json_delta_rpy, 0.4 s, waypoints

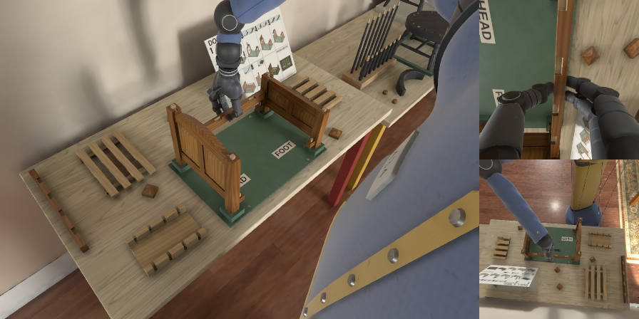R 606 -626 890, 5 -3 -100, 93 -37 6, 14, tips 0 -19 176, 15 18 178, -15 18 178. Base. Camera 206 165 1694, 26 -59 -77, -91 -42 2

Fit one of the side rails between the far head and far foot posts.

{"arm": {"position": {"x": -0.8, "y": 0.5, "z": -10.4}, "rotation": {"roll": 0.0, "pitch": -0.3, "yaw": 0.0}, "grip": 0.00, "thumb": {"thumb_x": 0.0, "thumb_y": 22.0, "thumb_z": -10.3}, "index": {"index_x": 0.0, "index_y": -17.8, "index_z": -7.0}, "middle": {"middle_x": 0.0, "middle_y": -18.4, "middle_z": -7.4}}, "base": {"forward": 0.0, "left": 0.1, "turn_left": 0.0}}
